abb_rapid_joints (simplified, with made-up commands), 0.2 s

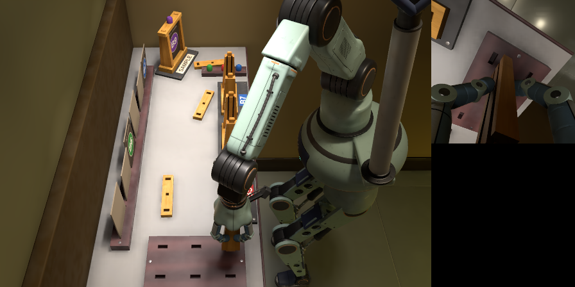R joints -52 28 101 -9 46 -33, 302 396 123, 0 1 -100, 0 100 1, 17, tips 0 -20 146, 12 9 145, -12 9 145. Torso joints 269. Base. Camera 336 952 1095, 0 -66 -75, -100 0 -1
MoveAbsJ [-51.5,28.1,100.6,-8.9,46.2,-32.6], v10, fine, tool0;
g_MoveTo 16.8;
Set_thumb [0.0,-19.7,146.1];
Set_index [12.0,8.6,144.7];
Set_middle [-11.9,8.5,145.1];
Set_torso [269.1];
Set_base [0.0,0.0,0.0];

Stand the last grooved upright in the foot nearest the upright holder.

MoveAbsJ [-46.7,21.9,111.0,-9.1,41.8,-36.8], v400, fine, tool0;
g_MoveTo 1.7;
Set_thumb [0.0,-13.4,143.4];
Set_index [13.0,4.6,143.7];
Set_middle [-11.5,5.4,144.4];
Set_base [-0.2,0.0,0.0];
